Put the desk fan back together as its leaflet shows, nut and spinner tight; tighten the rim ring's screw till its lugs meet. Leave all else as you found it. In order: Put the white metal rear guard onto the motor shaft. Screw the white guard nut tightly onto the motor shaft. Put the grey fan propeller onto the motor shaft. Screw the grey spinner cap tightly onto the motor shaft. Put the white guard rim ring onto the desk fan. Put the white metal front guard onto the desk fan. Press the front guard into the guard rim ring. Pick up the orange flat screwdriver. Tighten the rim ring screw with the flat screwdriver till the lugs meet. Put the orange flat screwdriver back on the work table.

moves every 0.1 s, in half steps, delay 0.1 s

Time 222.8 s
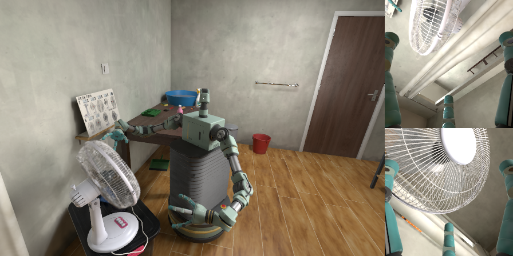C520 R375646548516524404525405480142t500418647i571541646m430541647e401665656 L487675439404504526496596471142t500582647i571459647m429459647e579676484

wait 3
L501496503
hold
hold
L501498503
R502496501t500509504i495498503m504497502
Rt500541510i483492507m515491507
Rt500572506i463482510m536479510
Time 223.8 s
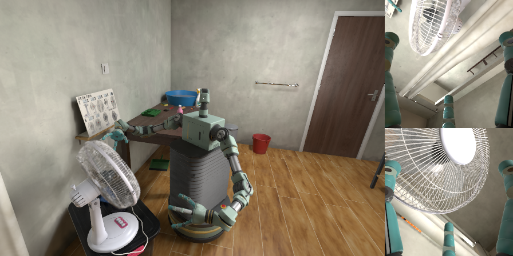C520 R375646548516524404525405481131t500432652i566539649m434538649e401665656 L487675439404504526496596471142t500582647i571459647m429459647e579677484

Rt500591487i454477507m544474508
Rt500575474i458479502m541476502
Ri474487499m524485499
hold
Rt500502498i486491495m517490494
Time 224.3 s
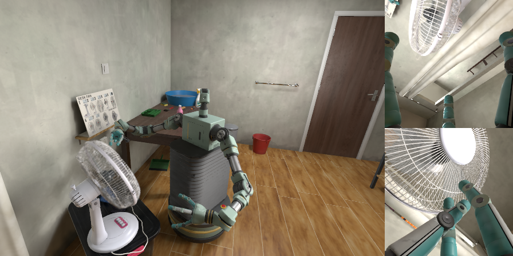C520 R375646548516524404525405481033t500531632i516514656m482510656e401665656 L487676439404504526496596471142t500582647i571459647m429459647e579677484

Rt500491504i450466449m551471454
Rt500479506i456470392m548473395
Rt500472504i491494374m511500375
Rt500471508i508508385m486521393
Rt500473515i511512392m488522410
